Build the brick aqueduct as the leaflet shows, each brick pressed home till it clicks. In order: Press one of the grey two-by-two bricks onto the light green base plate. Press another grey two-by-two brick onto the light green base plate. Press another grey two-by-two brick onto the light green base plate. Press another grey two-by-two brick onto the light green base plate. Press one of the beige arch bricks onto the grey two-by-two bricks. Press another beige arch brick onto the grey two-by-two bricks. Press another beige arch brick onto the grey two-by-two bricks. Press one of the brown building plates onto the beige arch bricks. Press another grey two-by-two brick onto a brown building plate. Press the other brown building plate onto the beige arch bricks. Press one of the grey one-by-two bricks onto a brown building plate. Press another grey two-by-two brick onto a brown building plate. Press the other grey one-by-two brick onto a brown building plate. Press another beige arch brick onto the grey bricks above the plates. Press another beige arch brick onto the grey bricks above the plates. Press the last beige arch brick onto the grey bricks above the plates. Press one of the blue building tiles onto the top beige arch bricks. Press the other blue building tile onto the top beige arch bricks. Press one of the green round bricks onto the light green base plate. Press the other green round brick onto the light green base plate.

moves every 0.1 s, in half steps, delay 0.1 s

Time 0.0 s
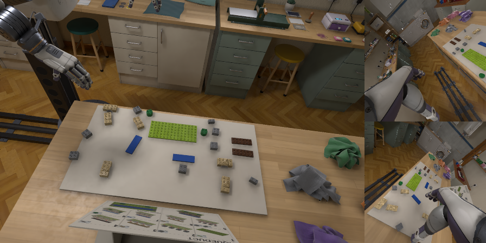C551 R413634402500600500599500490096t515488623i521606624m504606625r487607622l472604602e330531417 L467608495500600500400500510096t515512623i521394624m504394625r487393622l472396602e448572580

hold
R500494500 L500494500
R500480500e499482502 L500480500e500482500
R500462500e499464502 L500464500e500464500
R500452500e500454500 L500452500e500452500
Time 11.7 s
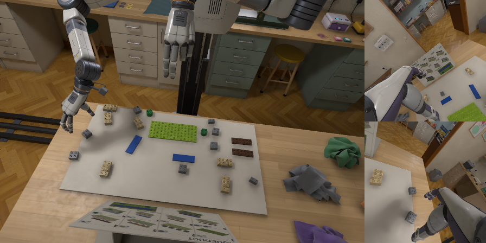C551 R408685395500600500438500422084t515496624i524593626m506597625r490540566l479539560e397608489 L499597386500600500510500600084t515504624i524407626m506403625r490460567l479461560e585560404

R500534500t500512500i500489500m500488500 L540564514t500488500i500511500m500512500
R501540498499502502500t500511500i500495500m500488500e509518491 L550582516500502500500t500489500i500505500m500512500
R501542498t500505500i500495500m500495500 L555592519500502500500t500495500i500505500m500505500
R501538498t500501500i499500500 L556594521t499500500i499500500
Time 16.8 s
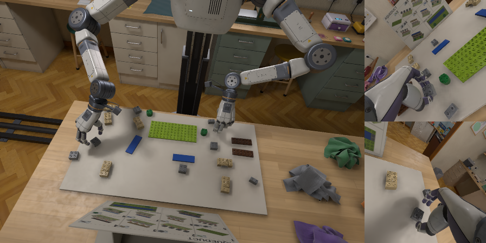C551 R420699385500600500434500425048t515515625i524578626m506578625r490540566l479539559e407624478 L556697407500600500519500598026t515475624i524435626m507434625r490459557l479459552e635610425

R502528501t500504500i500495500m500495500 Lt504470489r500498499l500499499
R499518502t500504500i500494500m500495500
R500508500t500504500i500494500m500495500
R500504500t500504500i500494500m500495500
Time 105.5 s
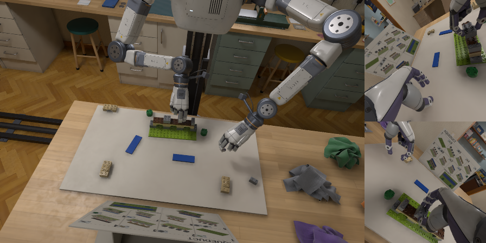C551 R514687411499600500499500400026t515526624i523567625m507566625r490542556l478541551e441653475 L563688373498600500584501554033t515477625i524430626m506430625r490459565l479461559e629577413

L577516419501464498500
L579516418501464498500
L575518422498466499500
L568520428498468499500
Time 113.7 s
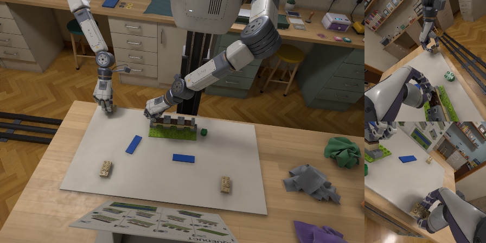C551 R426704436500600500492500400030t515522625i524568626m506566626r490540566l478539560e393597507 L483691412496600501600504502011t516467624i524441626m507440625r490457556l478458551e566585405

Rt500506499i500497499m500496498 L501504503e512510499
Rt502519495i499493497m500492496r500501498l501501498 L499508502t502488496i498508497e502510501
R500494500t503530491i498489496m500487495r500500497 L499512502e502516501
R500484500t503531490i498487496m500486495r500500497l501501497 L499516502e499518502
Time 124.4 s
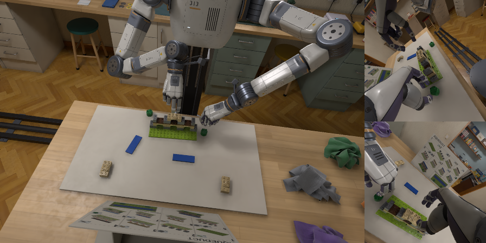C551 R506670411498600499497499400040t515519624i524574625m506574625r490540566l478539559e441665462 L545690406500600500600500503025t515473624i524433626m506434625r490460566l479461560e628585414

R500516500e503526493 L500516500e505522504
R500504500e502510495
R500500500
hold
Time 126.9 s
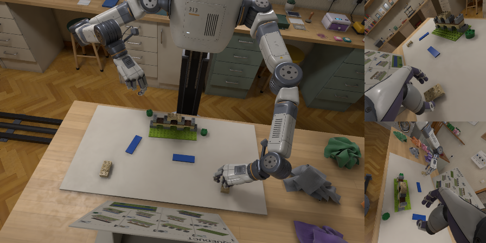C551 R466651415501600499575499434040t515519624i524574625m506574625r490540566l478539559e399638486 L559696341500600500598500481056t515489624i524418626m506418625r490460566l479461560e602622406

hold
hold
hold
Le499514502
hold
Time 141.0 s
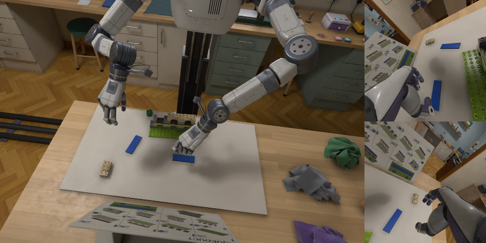C551 R451660384500600500459500409055t515512624i524582625m506582625r490540566l478539559e419638476 L518692371500600500586500551026t516482606i516425608m506457575r490460566l479461560e603595406

R478556448499562502500 Le494504499
R478556448499562502500
R476554447499562502500
R476556447500562500500
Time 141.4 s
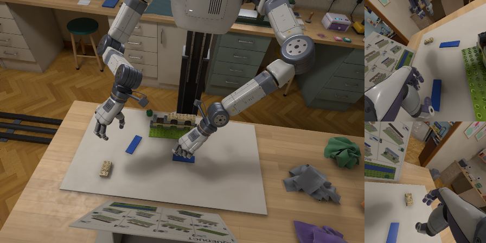C551 R447671373500600500425500434055t515512624i524582625m506582625r490540566l478539559e432644466 L518694370500600500587500550026t516482606i516425608m506457575r490460566l479461560e600596405

R476558447500562500500
R476556447499562502500
R476556447499562502500
R478554448499558502500
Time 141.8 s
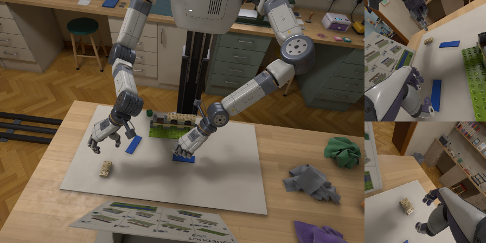C551 R441684361500600500403500477055t515512624i524582625m506582625r490540566l478539559e450643449 L518694370500600500587500550026t516482606i516425608m506457575r490460566l479461560e600596405

R480554453500554500500
R485550467500540500500
R491544481498524499500
R495526491497510501500
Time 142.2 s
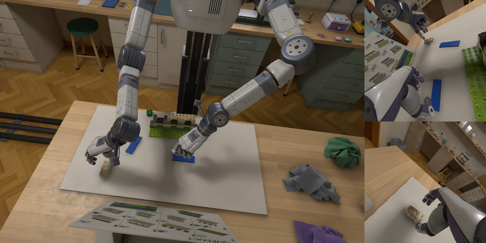C551 R438694355500600501400500504055t515512624i524582625m506582625r490540566l478539559e459635437 L518694370500600500587500550026t516482606i516425608m506457575r490460566l479461560e600596405

R499510497
R500502500
hold
hold
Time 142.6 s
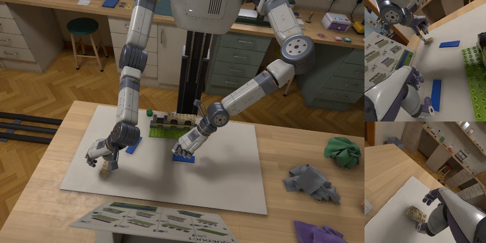C551 R438696354499600500400499507055t515512624i524582625m506582625r490540566l478539559e461632435 L518694370500600500587500550026t516482606i516425608m506457575r490460566l479461560e600596405

R502514501t500506500i500495500m500495500
R504530502
R504536502i500495500m500495500
R500530500t500504500i500495500m500495500
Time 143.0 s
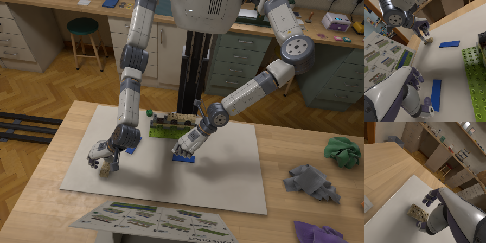C551 R438701354499600500400499507045t515517624i524577625m506577625r490540566l478539559e463632434 L518694370500600500587500550026t516482606i516425608m506457575r490460566l479461560e600596405

R500520500t500504500i500495500m500495500
R500512500t500504500i500495500m500495500
R500506500t500504500i500495500m500495500
Rt500504500i500495500m500495500
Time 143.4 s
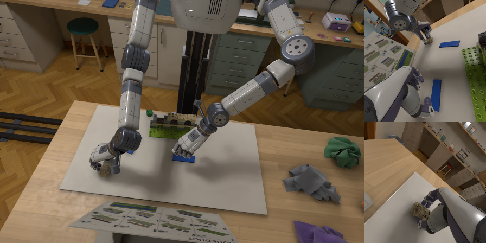C551 R438704354499600500400499507036t515521624i524572625m506572625r490540566l478539559e464631433 L518694370500600500587500550026t516482606i516425608m506457575r490460566l479461560e600596405

Rt500504500i500495500m500495500
Rt500505500i500495500m500495500
Rt500501500i500499500m500499500
R499498502t501512497i499496499m500495498r500500499
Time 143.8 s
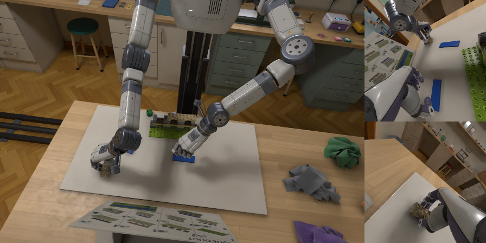C551 R438704354499600500400499507029t515523625i524567626m506567626r490540566l478539559e464630432 L518694370500600500587500550026t516482606i516425608m506457575r490460566l479461560e600596405

R501484503500498500500t502523493i499490497m500490496r500500497l501500498
R506468507500494500500t503530489i498486495m500486494
R519462520501482498500t502528490i498485495r500500497l501501497 L500500500
R531468538503472499500t502529490i498484495m499484494r500500497
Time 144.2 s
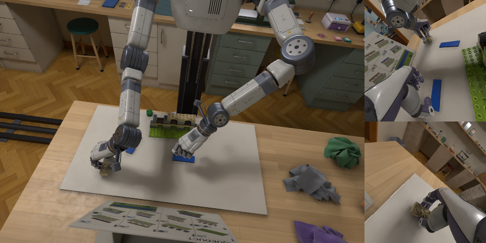C551 R439700355499600500400499504026t516526624i523567625m507567625r490540563l479539557e462633435 L518694370500600500587500550026t516482606i516425608m506457575r490460566l479461560e600596405

R540472551502462501500r500500497l501500498e458560582
R550474560500452500500r500500497l500500498e452556590
R559478569501446498500e450548594
R563480575501442498500r500501497l500500498
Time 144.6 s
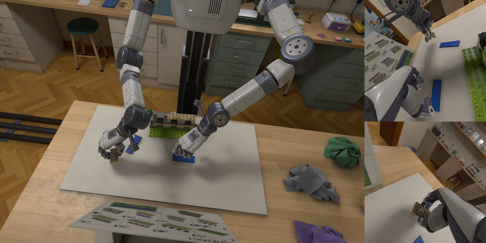C551 R448694366499600500403499476026t515526624i523567625m506566625r490540560l479540554e454645451 L518694370500600500587500550026t516482606i516425608m506457575r490460566l479461560e600596405

R561478574501442498500
R562478572503442499500l500501498
R562478570503444499500
R560478571500444500500r499501499e451500563
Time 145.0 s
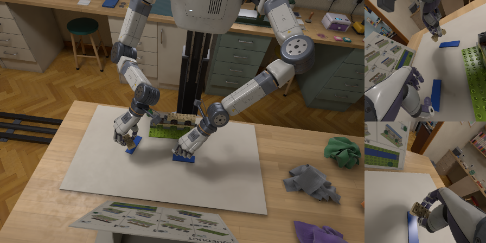C551 R462689382499600501423500436026t515526624i523566625m506566625r490541557l478541552e443652472 L518694370500600500587500550026t516482606i516425608m506457575r490460566l479461560e600596405

R560478571501442498500e447494559
R560478571501442498500r500501499l500501499e450488552
R560478571501444498500e455486545
R560478571501444498500e457482542
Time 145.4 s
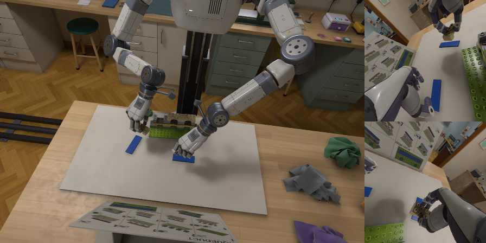C551 R474684397499600500454500411026t515526624i523566625m506566625r490542556l478542551e433650483 L518694370500600500587500550026t516482606i516425608m506457575r490460566l479461560e600596405

R560480571503444499500r499501499e458480534
R555484567503446499500
R547492557501454498500
R532506536501470498500
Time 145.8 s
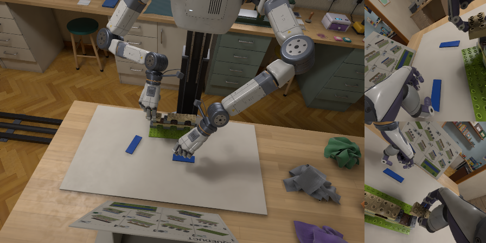C551 R484681409499600501486501401026t515526624i523566625m506566625r490543556l478542551e427647488 L518694370500600500587500550026t516482606i516425608m506457575r490460566l479461560e600596405

R517516521500484500500
R507514508500494500500
hold
hold
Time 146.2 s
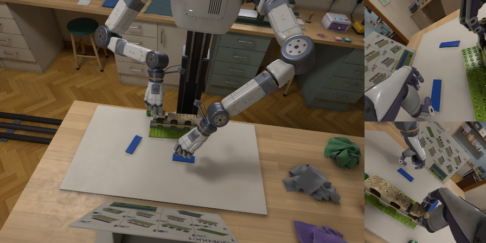C551 R487683413499600501497501400026t515526624i523566625m506566625r489543556l478542551e424646491 L518694370500600500587500550026t516482606i516425608m506457575r490460566l479461560e600596405

hold
Rl501498502
hold
hold
Rl502498502
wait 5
R507508494498498499500
R513516491496494498500
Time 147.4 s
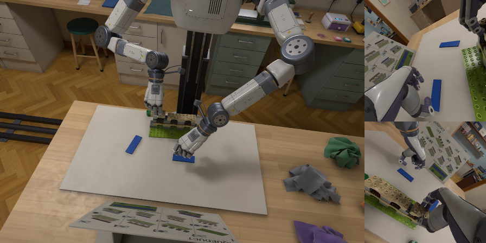C551 R487683413499600501497501400026t515526624i523566625m506566625r489543556l479538554e424646491 L518694370500600500587500550026t516482606i516425608m506457575r490460566l479461560e600596405

R512516497496496498500
R507510503
hold
R499504502
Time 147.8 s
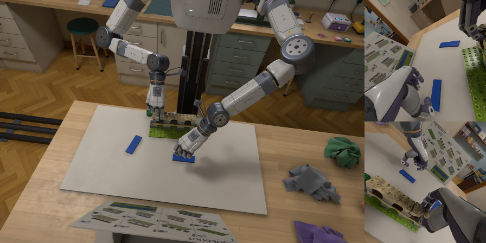C551 R489685412500600498499498400026t515526624i523567625m506566625r489543556l479538554e425647491 L518694370500600500587500550026t516482606i516425608m506457575r490460566l479461560e600596405

R499504497
R502504496
R503504499
R504504502
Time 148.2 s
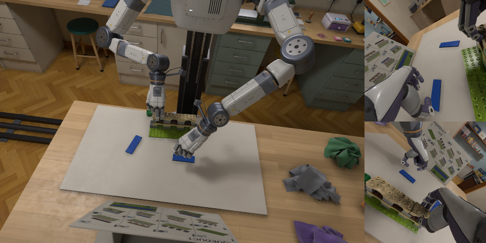C551 R489685412500600498499498400026t515526624i523566625m506566625r489543556l479538554e425647491 L518694370500600500587500550026t516482606i516425608m506457575r490460566l479461560e600596405

R503508503
R501512503
R498518504
R498526504
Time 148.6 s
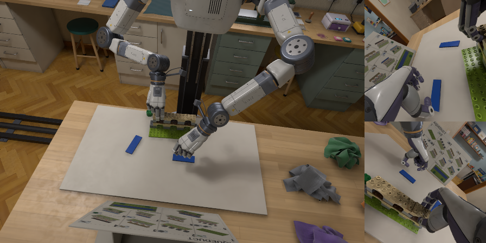C551 R489686412500600498499498400025t515526624i523566625m506566625r489543556l479538554e426647491 L518694370500600500587500550026t516482606i516425608m506457575r490460566l479461560e600596405

R498528504
R498522504
R500500500l500500501
R500484500
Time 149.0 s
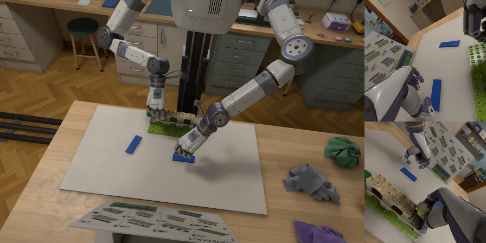C551 R489689412500600499499499400000t516547618i522556622m505553621r489543556l479538554e426647492 L518694370500600500587500550026t516482606i516425608m506457575r490460566l479461560e600596405

R500484500
hold
hold
hold
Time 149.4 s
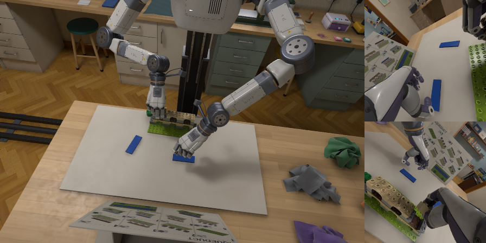C551 R489687412500600499499499400000t516548618i522556622m505553621r489543556l479538554e426647492 L518694370500600500587500550026t516482606i516425608m506457575r490460566l479461560e600596405

R496486498
R493470497
R482464496497500501500
R470468497495500502500
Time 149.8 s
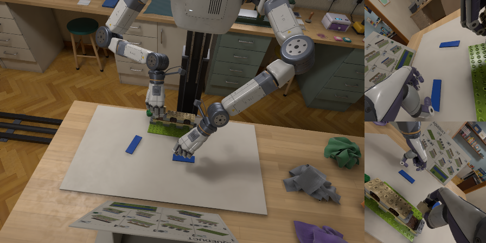C551 R488683412500600498499498400000t516548618i522556622m505553621r489543556l479538554e425646491 L518694370500600500587500550026t516482606i516425608m506457575r490460566l479461560e600596405

R449476501491500505500e456464515
R435484503489500506500
R421494504485500509500
R417502504483500508500
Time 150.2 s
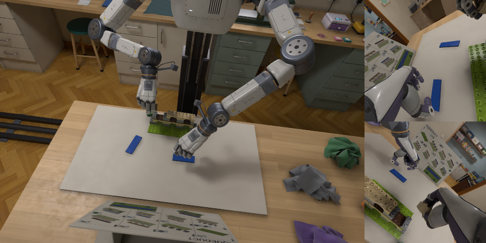C551 R477679411497600492499492400000t516548618i522556622m505553621r489543556l479538554e417640494 L518694370500600500587500550026t516482606i516425608m506457575r490460566l479461560e600596405

R417518504483502508500
R424534503483502508500
R431550502486500507500
R440560501489500506500
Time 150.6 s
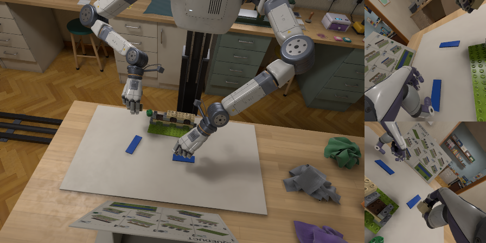C551 R461683412491598480499480402000t516548618i522556622m505553621r489543556l479538554e408630504 L518694370500600500587500550026t516482606i516425608m506457575r490460566l479461560e600596405

R445564501489500504500e499494526
R453562501491500505500e505502522
R464552501494500504500e510508516
R478544501495502502500e514514513
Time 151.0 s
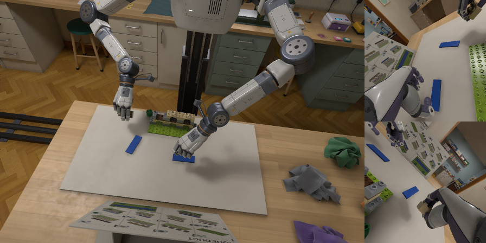C551 R450695411488596474500474403000t516548618i522556622m505553621r489543556l479538554e407628510 L518694370500600500587500550026t516482606i516425608m506457575r490460566l479461560e600596405

R487540500
R491538500
R496534500499500502500
R500532500
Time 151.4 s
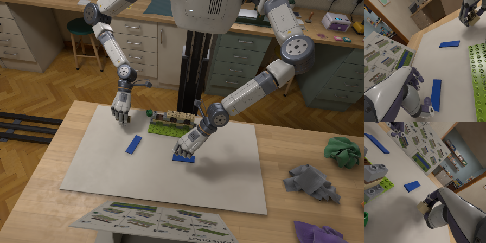C551 R447703411487595472499472404000t516548618i522556622m505553621r489543556l479538554e410631512 L518694370500600500587500550026t516482606i516425608m506457575r490460566l479461560e600596405

R500520500
hold
hold
hold
R499496502503500497500t499475506i501516503m501518505r501498509l500500503
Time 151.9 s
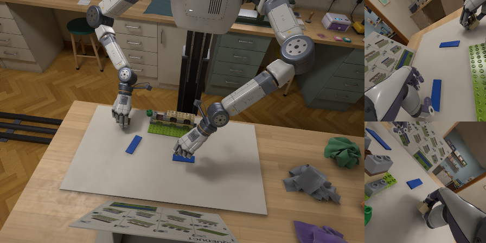C551 R447707411487595472500472404000t516548618i522556622m505553621r489543556l479538554e412633512 L518694370500600500587500550026t516482606i516425608m506457575r490460566l479461560e600596405

R499494502506500496500t499467507i501522504m501525505
R498492504513502495500t499469505i501522502
R496496509519502491500t499474502i501513500m500514500r500499503l501500502
R492500512523502488500t500476501m500507500r500500502
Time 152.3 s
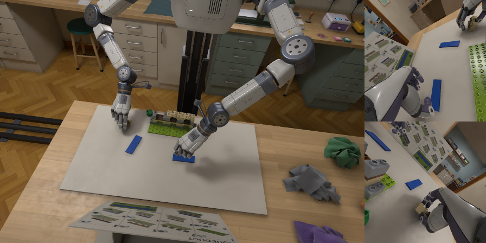C551 R447705412489597478498477403038t515525623i523578625m506577626r490541564l478538557e409630509 L518694370500600500587500550026t516482606i516425608m506457575r490460566l479461560e600596405

R492502512525504489500t500480500
R492504512524504491500t500485499l500501501
R496502509519502491500t500491499
R496502505515502491500t500504501
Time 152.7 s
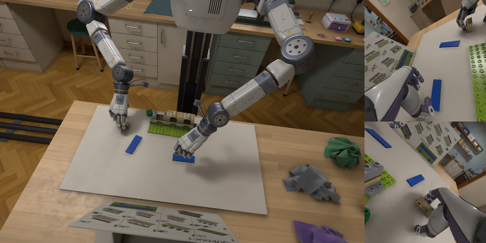C551 R446705414496600492495492400064t515503624i524582625m506582625r490540566l479538559e405626505 L518694370500600500587500550026t516482606i516425608m506457575r490460566l479461560e600596405

R497500503511502494500t500509501
Rt500509501
hold
Rt500503500
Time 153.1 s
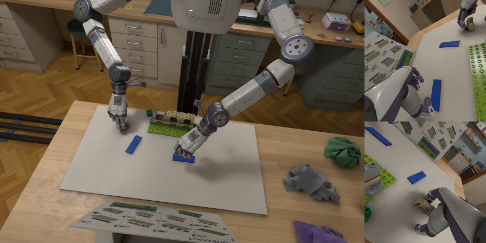C551 R446706416500600500494500400059t515509624i524582625m506582625r490541566l479539559e403623502 L518694370500600500587500550026t516482606i516425608m506457575r490460566l479461560e600596405

R500500500
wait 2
R502494496500506500500
R503488493500512500500
R504482495500510500500
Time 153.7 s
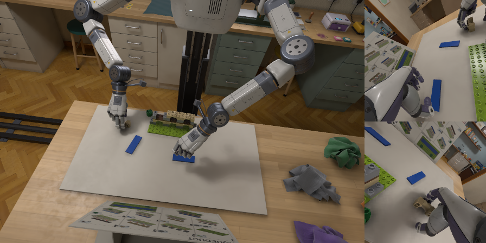C551 R446705415500600500490500400056t515511624i524582625m506582625r490541566l479539559e404624502 L518694370500600500587500550026t516482606i516425608m506457575r490460566l479461560e600596405

R503482499
R501486503
R499492506
R501492512
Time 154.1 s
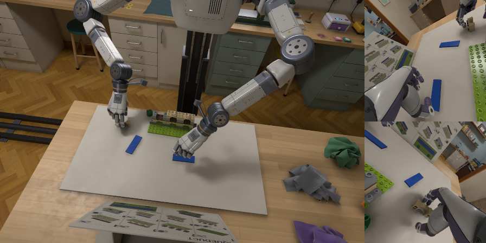C551 R447702415500600500489500401056t515511624i524582625m506582625r490541566l479539559e404624503 L518694370500600500587500550026t516482606i516425608m506457575r490460566l479461560e600596405

R501490512
R502490514
R502490514
R501490516
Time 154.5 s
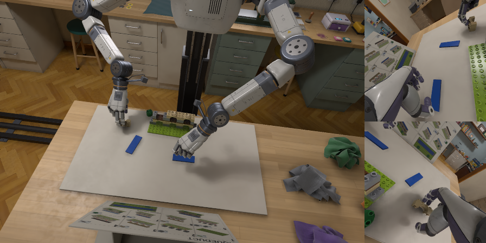C551 R447700418500600500489500401056t515511624i524582625m506582625r490541566l479539559e402621504 L518694370500600500587500550026t516482606i516425608m506457575r490460566l479461560e600596405

R501492516
R503494517
R503496517
R500498513
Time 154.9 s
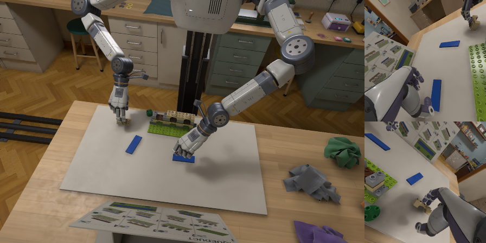C551 R447698421499600500489500401056t515511624i524582625m506582625r490541566l479539559e401619506 L518694370500600500587500550026t516482606i516425608m506457575r490460566l479461560e600596405

R500498509
R499494502
R500490496
R499488484
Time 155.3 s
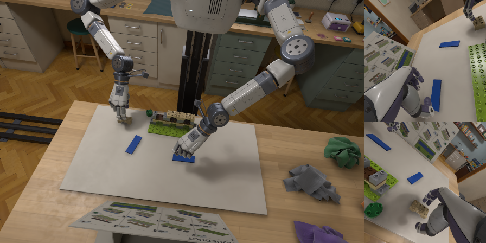C551 R447698422500600500489500401056t515511624i524582625m506582625r490541566l479539559e401618507 L518694370500600500587500550026t516482606i516425608m506457575r490460566l479461560e600596405

R497490477
R498496481
R499500488
hold
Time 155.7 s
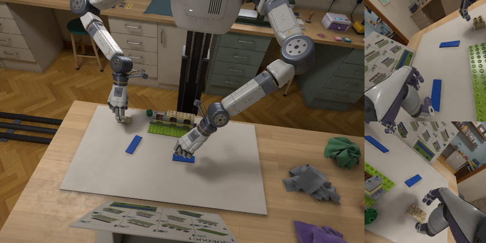C551 R447696419499600500489500401056t515511624i524582625m506582625r490541566l479539559e401619504 L518694370500600500587500550026t516482606i516425608m506457575r490460566l479461560e600596405

hold
hold
R500516500t500505500i500495500m500495500 L500504500500490500500
R501530498500502500500 L500508500500478500500
R500536500t500505500i500495500m500495500 L500514500500464500500
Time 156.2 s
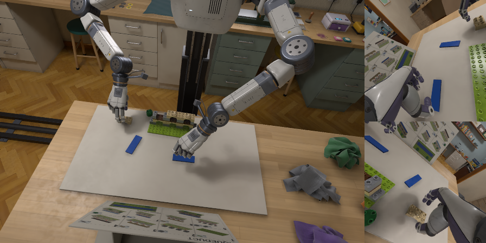C551 R447698418500600500489500401051t515514624i524580625m506580626r490541566l479539559e402621505 L518694370500600500584500554026t516482606i516425608m506457575r490460566l479461560e602600407

R500532500t500504500i500495500m500495500e508516497 L500514500500454500500
R500524500t500504500i500495500m500495500 L500518500500444500500
R500514500t500504500i500495500m500495500 L501518498500440500500
Rt500504500i500495500m500495500 L499518497500440500500e482550520
